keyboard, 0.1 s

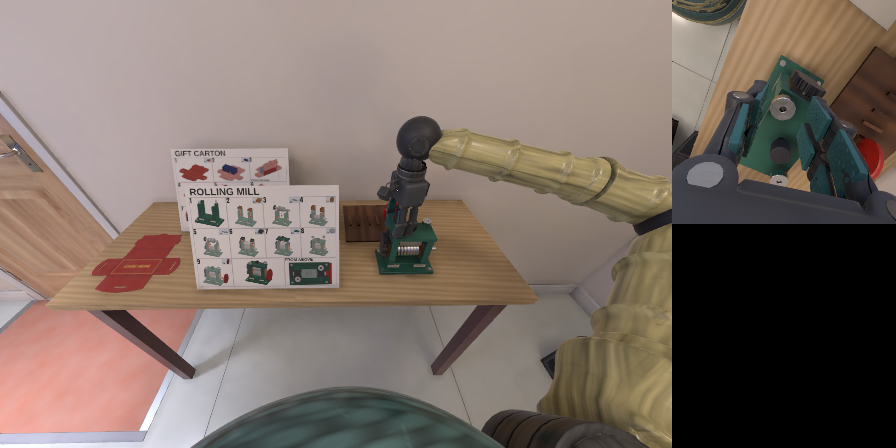R 170 396 461, 1 100 0, -23 0 97, 42. Camera 1360, 0 65 76, 100 0 0

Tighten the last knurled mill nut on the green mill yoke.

> q11
